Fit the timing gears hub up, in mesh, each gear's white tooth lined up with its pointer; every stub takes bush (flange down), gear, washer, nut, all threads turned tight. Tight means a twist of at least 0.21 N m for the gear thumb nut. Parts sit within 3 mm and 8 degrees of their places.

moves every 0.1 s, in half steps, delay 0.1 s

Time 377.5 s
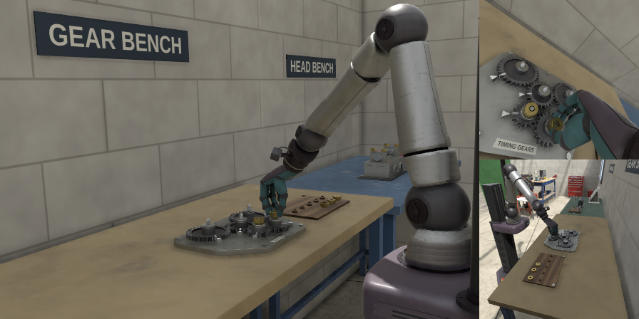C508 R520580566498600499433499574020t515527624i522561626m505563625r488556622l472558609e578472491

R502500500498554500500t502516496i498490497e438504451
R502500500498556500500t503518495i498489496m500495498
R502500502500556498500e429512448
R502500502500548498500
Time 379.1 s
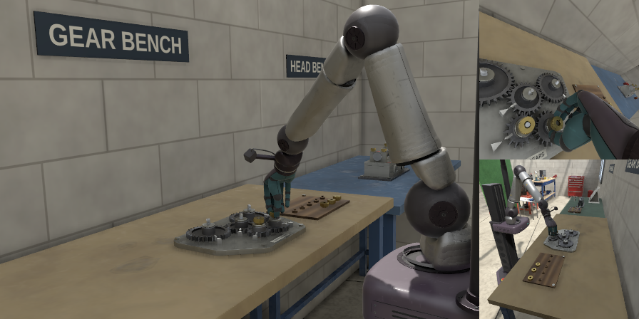C508 R520580566500600500477500597029t515523625i520567626m504567625r488560622l472563609e560474476

R541500507t500501500i501502499
R526500531m500499500l501502500
R495500543i500496499m500499500
R455498530i500497500
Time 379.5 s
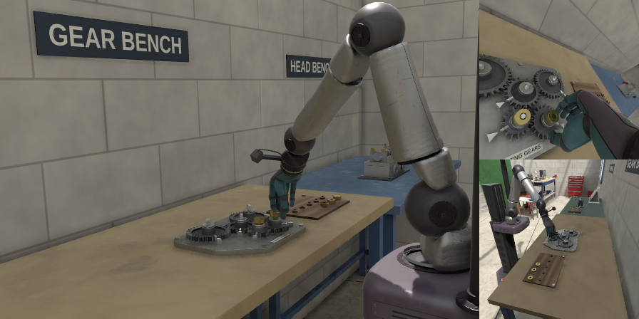C508 R524580566500600500477500597034t515523625i521573625m504571625r488570622l472572609e563474477

R436498504
R440498471t502503500
R458498453t506509499
R505500455t504508499
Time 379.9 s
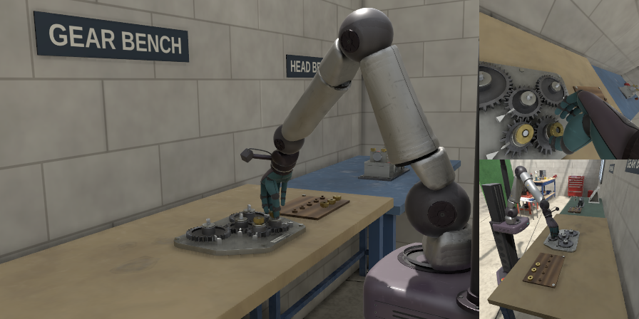C508 R516580568500600500476500597037t512518625i521570625m504570625r488570622l472573609e557476478

R547498472t501502500
R570498500
R571500522t499499500
R539502540m499492498
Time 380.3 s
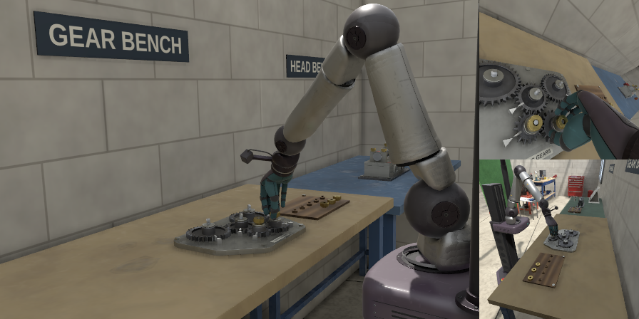C508 R519580563500600501476499597034t516525624i521571625m504576627r488571622l472573609e560474474

R502502546i499494500
R457500531m500499500
R436500506i500499500m500501500
R440498473
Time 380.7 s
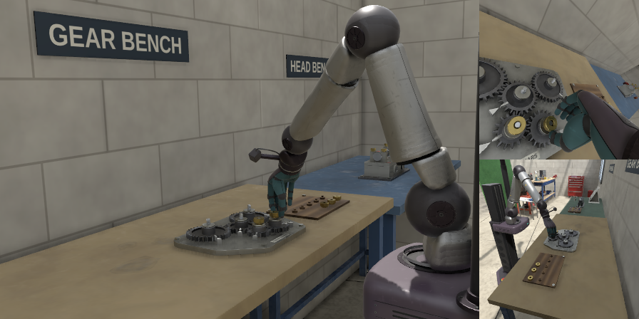C508 R522581569500600500477500597033t513521624i521569626m504569625r488571622l472573609e560475479

R458498453t508508500i500501500m500501500
R505500455t506508500
R547498470t501502500
R570498500
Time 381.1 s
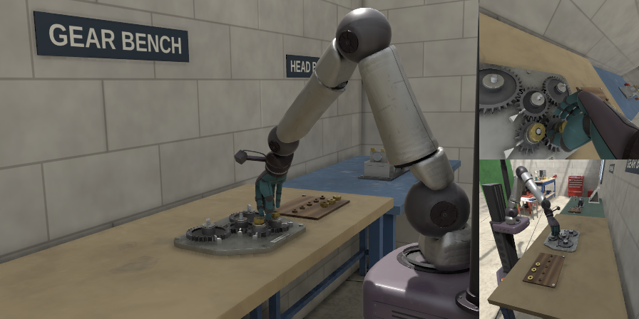C508 R514581564500600500476500597031t516524624i521570626m504570625r488571622l472573609e557476475

R571500522t499499500
R541502539t499499500m500492499
R502502546i499494499
R458500533m500499500
